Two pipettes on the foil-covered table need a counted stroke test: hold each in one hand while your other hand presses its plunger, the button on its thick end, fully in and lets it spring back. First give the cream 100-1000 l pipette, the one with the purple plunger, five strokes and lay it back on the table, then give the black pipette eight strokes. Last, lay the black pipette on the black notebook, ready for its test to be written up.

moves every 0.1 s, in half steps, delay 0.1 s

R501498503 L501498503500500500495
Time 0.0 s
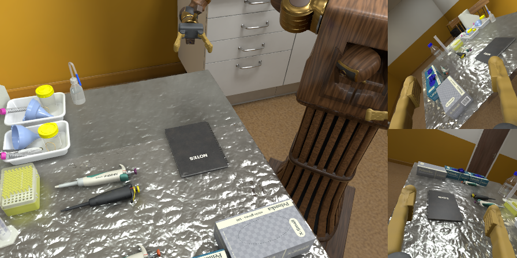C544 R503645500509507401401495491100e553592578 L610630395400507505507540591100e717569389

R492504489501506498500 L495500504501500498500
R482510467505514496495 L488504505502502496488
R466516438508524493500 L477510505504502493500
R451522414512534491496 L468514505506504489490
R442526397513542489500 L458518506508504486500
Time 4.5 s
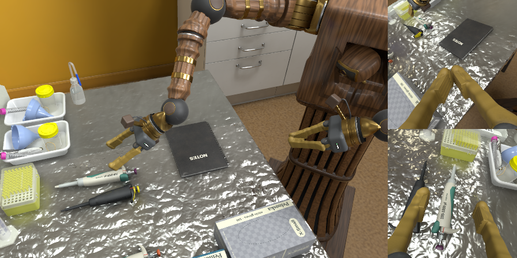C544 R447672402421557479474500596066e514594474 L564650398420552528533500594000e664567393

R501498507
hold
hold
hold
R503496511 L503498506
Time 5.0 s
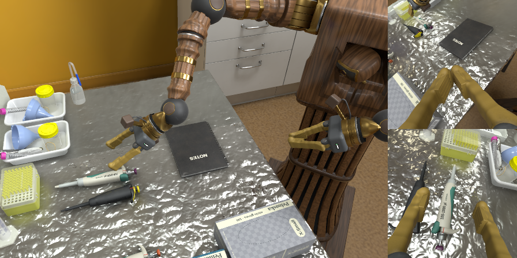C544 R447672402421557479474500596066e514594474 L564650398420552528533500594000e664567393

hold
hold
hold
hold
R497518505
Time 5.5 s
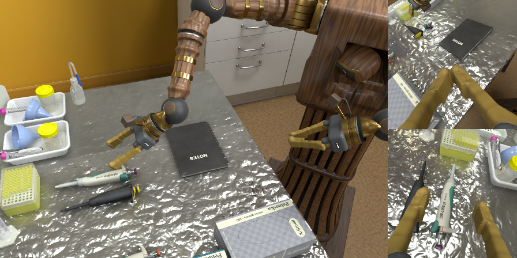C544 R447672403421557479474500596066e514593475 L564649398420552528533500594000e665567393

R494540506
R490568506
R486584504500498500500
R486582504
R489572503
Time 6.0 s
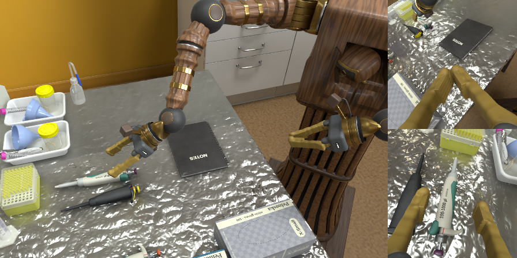C544 R445682403421557479474500596066e514599472 L565649398420552528533500594000e665567393

R491558504
R494546503
R495530504
hold
hold
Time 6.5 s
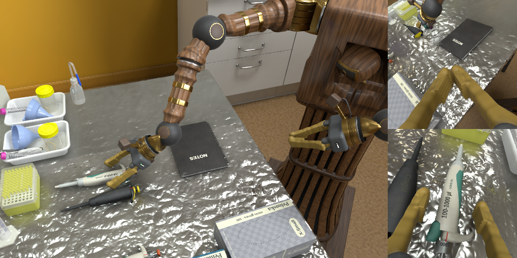C544 R443693402421557478473500596066e516610467 L564649398420552528533500594000e665567393

hold
hold
R504496509
hold
R504496509502500501460
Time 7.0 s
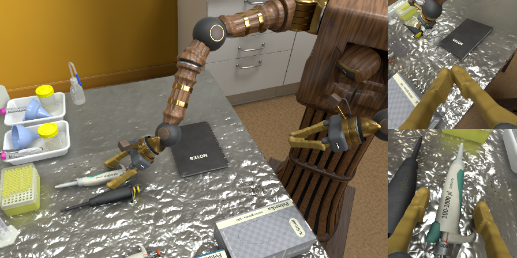C544 R443693402421557478473500596066e516610467 L564649398420552528533500594000e665567393

R504496509502500501460
R504496509500500500460
R504496509500502500460
R504496509500502500467
hold
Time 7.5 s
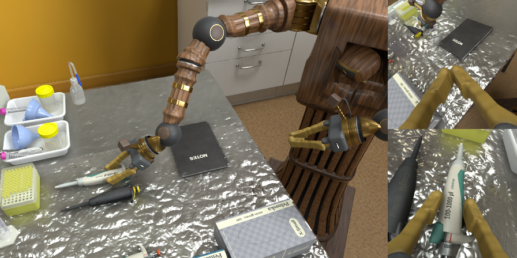C544 R443693402421558478473500596030e516610467 L564649398420552528533500594000e665567393

R507482508
R511456509
R527424506498498499500
R549402502496494495500
R580400492490488490500
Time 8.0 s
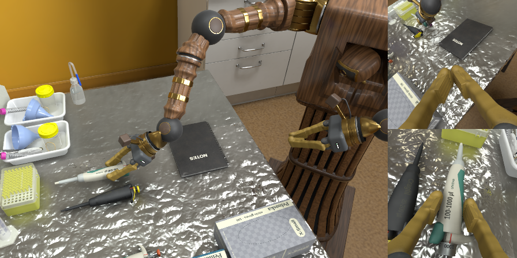C544 R446685402422558477472501596030e514603471 L564649398420552528533500594000e665567393

R607418479486482483500
R631438469482478479500e502448522
R644456463479474475500e504462514
R649466461478472474500
R652470460476472473500
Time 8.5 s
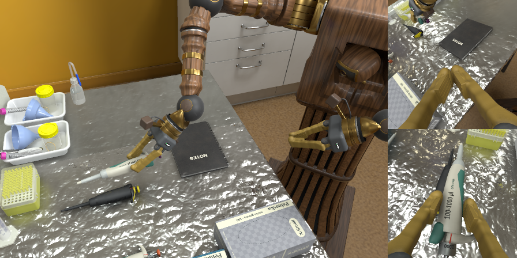C544 R468673396434563460461516590030e513590480 L564650398420552528533500594000e665567393

R652470460476472473500
R655470460476472473500
R655472460478472474500
R655470460478472474500
R655472460476472473500
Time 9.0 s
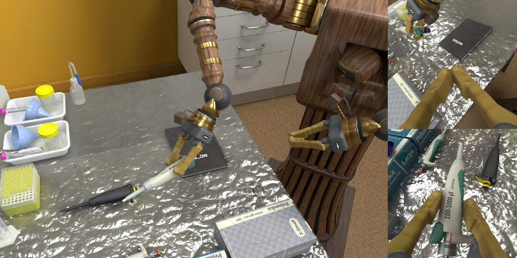C544 R494668388452565442451535580030e512588485 L564649398420552528533500594000e665567393

R654470461476472473500
R654470461476472473500 L492506507
R651470462478472474500 L473518512
R638472464479474475500 L452532517
R617478471482476479500e510518457 L438540521
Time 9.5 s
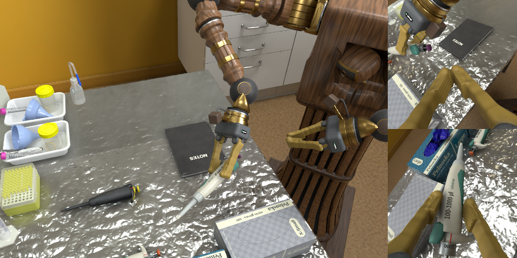C544 R525662379476561424445556562030e511591484 L561651399420552528533500594000e662569393

R584482480485482485500 L434544521
R550490491 L438540521
L452532517
R511498501 L470520513
hold
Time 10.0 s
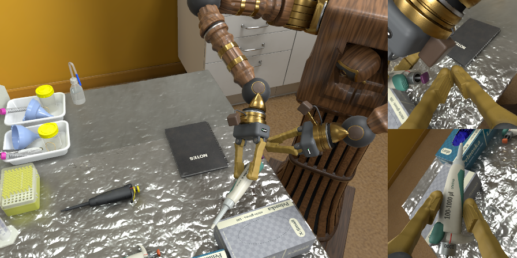C544 R535660376486557419445564554030e511593482 L550658401420553528534500594000e652577393

hold
hold
hold
hold
L495504493
L486506483499498502500
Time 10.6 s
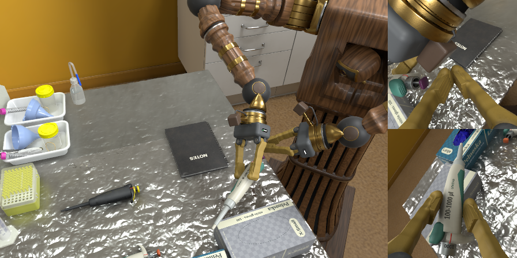C544 R536660376486557419445564554030e511593482 L549659401420552528533500594000e651578393

L481508476
L480508473
L480508473
L481508472
L484506475
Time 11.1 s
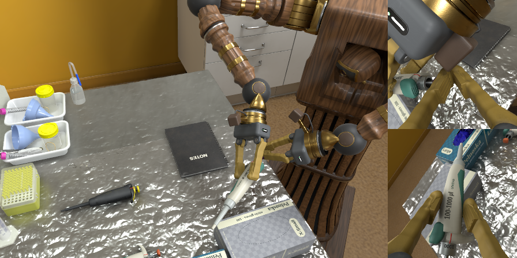C544 R535660376486557419444563554030e511593482 L545660396419552528533501594000e646580396

L488504480
L494504485
hold
hold
hold
L515496515
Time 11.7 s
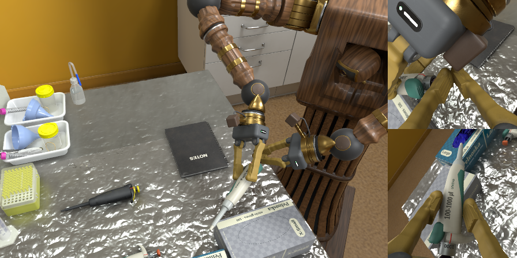C544 R534661375486556418444564554030e511593481 L543661394420552529534501594000e645582396

L527492533
L530490537
L520494527
L502500501
L487506482
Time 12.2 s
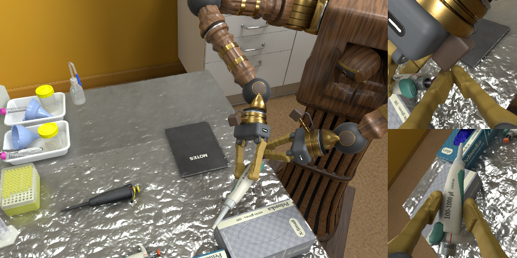C544 R536660376486557419445564554030e511593482 L546660398419552527533501594000e648580394

L481506472
L482508474
R503498504501500498500 L489504483
L496502491
R509496509 L514496512
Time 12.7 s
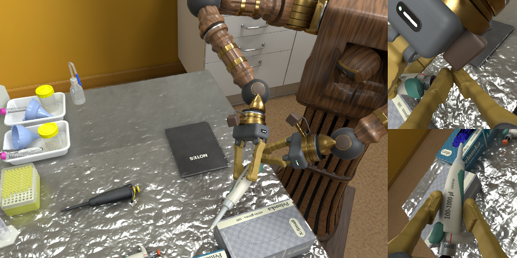C544 R534661375486556419445564554030e511593482 L543661394420552528534501594000e645582396

R510496510 L527492533
L528492536
L520494527
L502500501
L487504482
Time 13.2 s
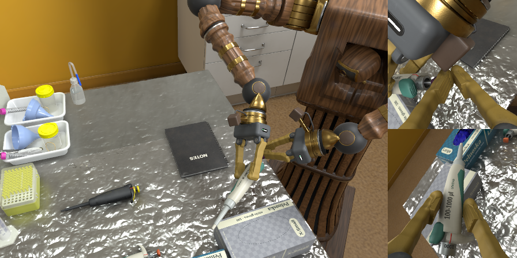C544 R536660376487557419445564554030e512593482 L546660398419552527533501594000e649580394

L480508473
L482508474
L489506483500498500500
L497502489
L514496512
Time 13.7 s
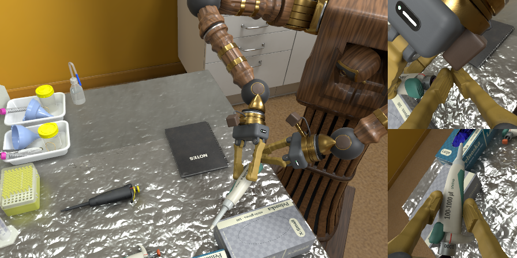C544 R535661375486556419445564554030e511593482 L543661394419552528534500594000e645582396

L527492533
L528492536e508500493
L520494527
L502500501
L487504482
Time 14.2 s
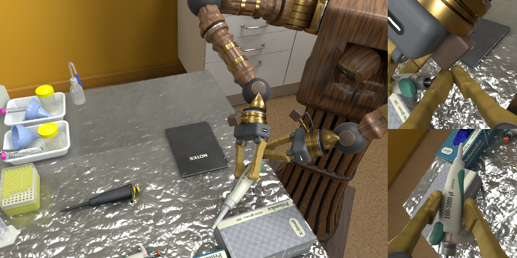C544 R536660376487557419445564554030e511593482 L546660398419552527532501595000e649580394

L481506472
L483508472
L489506483
L496502491
L514496512
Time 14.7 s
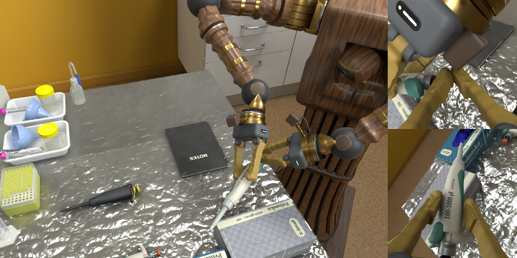C544 R534661375486556419445564554030e511593482 L543661394419552528533500594000e645582396

L527492533
L528492536
L520494527
L502500501
L487504482
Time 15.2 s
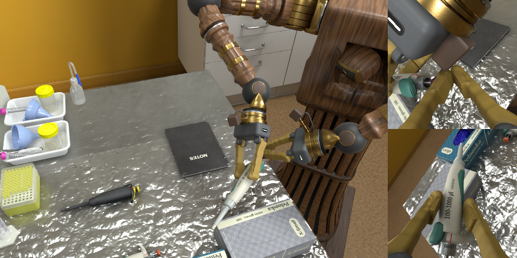C544 R536660376487557419445564554030e511593482 L546660398419552527532501595000e649580394

L480508473
L482508474
L489506483
hold
L499502490
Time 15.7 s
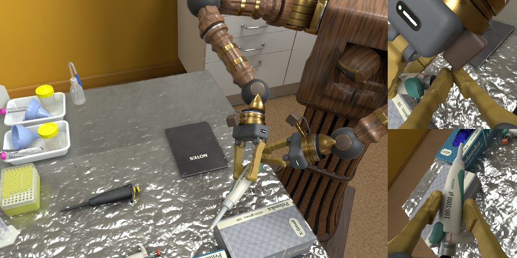C544 R535661375486556419445564554030e511593482 L543661394419552528533500594000e645582396

hold
hold
hold
L515496515
L532490533
L549478536
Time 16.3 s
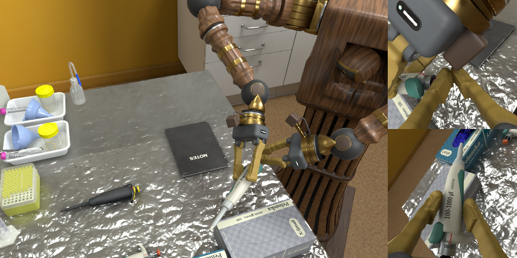C544 R535661375487557419445564554030e511593482 L544661395419552528533501595000e647581395

L563468526e540474485
L580456512e553460486
R495500504502500501500 L593448505e562450491
R473504512503506506500 L589450504e557454495
R441510520509512512500 L576458503e545462502
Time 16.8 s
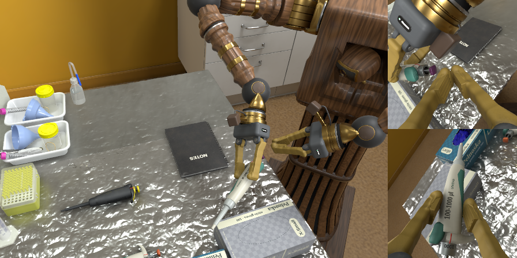C544 R535660376487557419445563554030e511593482 L557654397419552527532501595000e657574392

R403516531515518518500 L548472504
R373520540520524522500
R357524545522526526500 L513494505
R349524550524528527500 L506498506
R347526550524530527500
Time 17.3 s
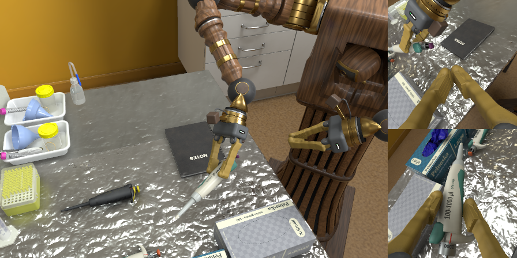C544 R513665382467563430446548569030e511589486 L564649397419552527532501595000e666568392

R347524550524530527500
R347524550524530527500
R347522550525530530500
R348522551525530530500e516512442
R348524553525530530500e518518434
